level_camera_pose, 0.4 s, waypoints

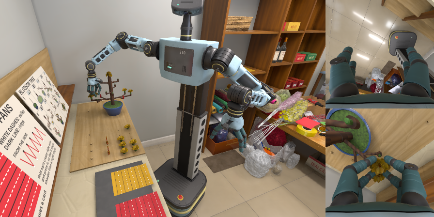R -520 525 1220, 0 100 0, -40 0 -91, 14, tips 19 -14 129, 19 16 130, -19 13 129, -19 -16 131. L 294 465 587, 0 100 0, -76 0 65, 112, tips 19 66 131, 19 -66 131, -19 -66 131, -19 66 131. Base. Camera 751, 1 47 88, 100 -2 0
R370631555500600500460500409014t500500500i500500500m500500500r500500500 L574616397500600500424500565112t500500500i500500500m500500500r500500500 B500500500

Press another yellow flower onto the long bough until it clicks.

R371634554500600500460500408000t500505498i501484494m501491496r501518492
